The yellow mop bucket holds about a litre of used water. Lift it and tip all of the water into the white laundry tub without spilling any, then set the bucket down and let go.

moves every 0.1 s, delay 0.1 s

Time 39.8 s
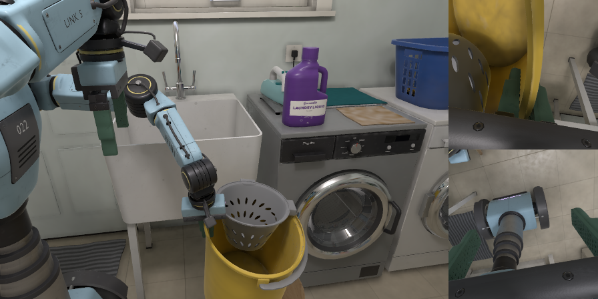C526 R454551365499600500517500401110e442519296 L487646413509598517401509496009e440556454

L501514499501501493500e500512500
L500510500501501496500e499507501
L500506500e500504497
L499506500501500498500
hold
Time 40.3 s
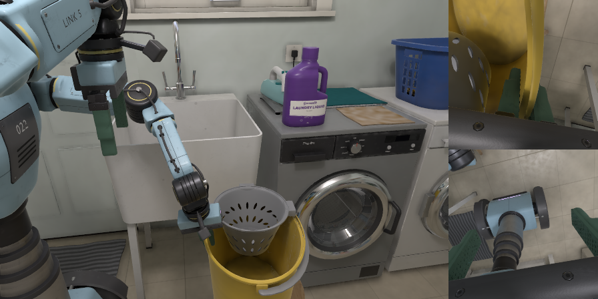C526 R453551365500600500517500401110e442519296 L487652413519596519402520497009e440560454

hold
hold
hold
hold
L500500500500500499500
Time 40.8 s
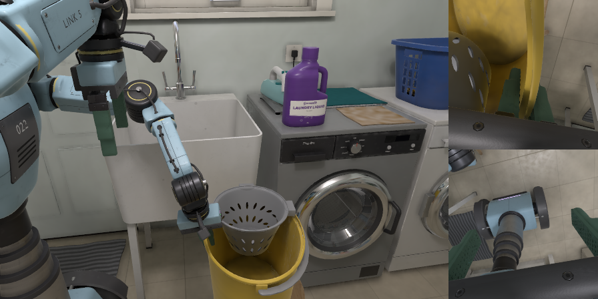C526 R453551365500600500517500401110e442519296 L487652413520596519402521497009e440560454

hold
hold
hold
L500499500
hold
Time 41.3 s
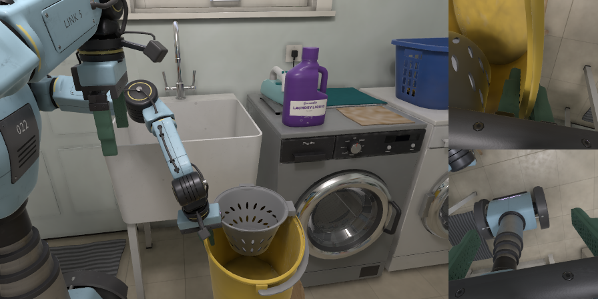C526 R454551365499600500517500401110e442519296 L487652413519596519402520497009e440560455

hold
hold
hold
L501500500500500500527
hold
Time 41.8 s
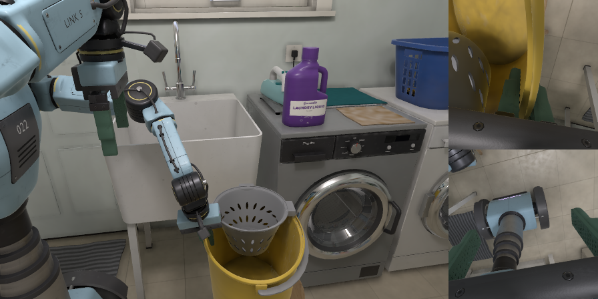C526 R454551365499600500517500401110e442519296 L487652413519596519402520497009e440560455

hold
hold
L499500500
L499499499
L498492498
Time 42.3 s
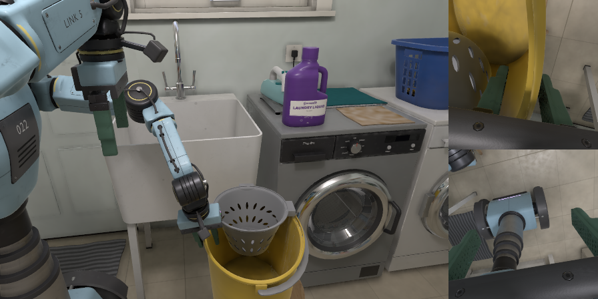C526 R453551365499600500517500401110e442519296 L487652413519596519402520497036e440560455

L496480496
L494468494
L493459493
L493453493e499468505
L493451493e498466502
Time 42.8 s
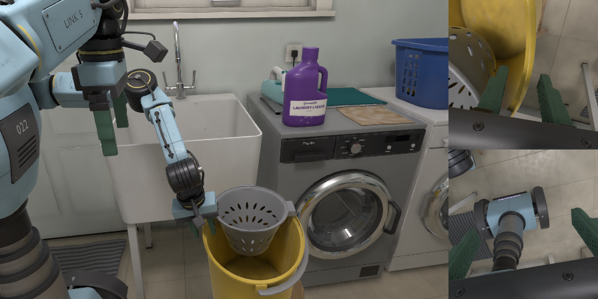C526 R454552365499600500517500401110e442519296 L485638410520596519402520497036e440551457

L495455494e497470501
L497462497
L498472499
L499481499
L500490499
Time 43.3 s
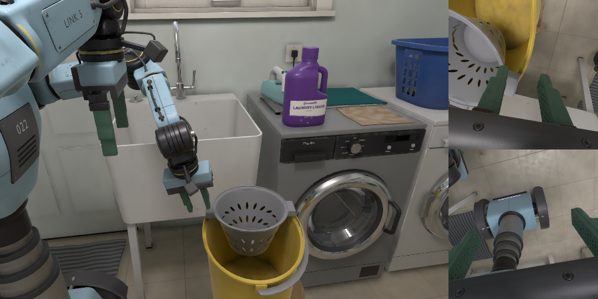C526 R453552365499600500517500401110e442519296 L482616408520596519402520497036e438536459

L501496500
hold
hold
hold
hold
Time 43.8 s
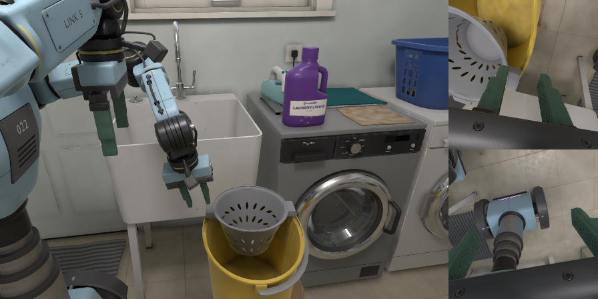C526 R454552365499600500517500401110e442519296 L482613408519596519402520497036e438535459

hold
hold
hold
hold
hold
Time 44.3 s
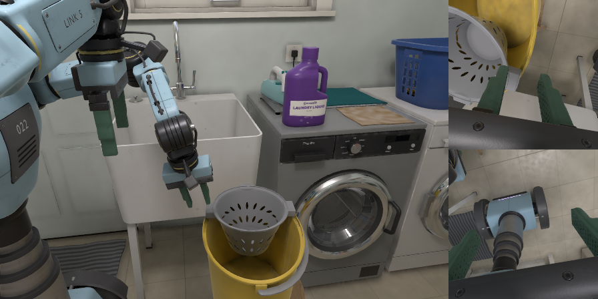C526 R454551365499600500517500401110e442519296 L482613408519596519402520497036e438535459

hold
hold
hold
hold
hold
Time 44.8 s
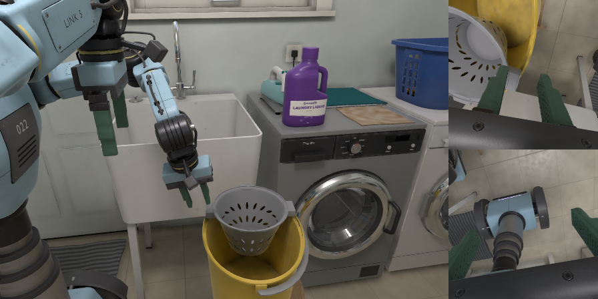C526 R454551365499600500517500401110e442519296 L482613408519596519402520497036e438535459

hold
hold
hold
hold
hold
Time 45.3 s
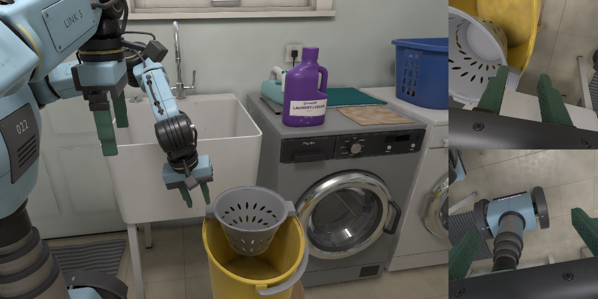C526 R454551365499600500517500401110e442519296 L482613408519596519402520497036e438535459

done
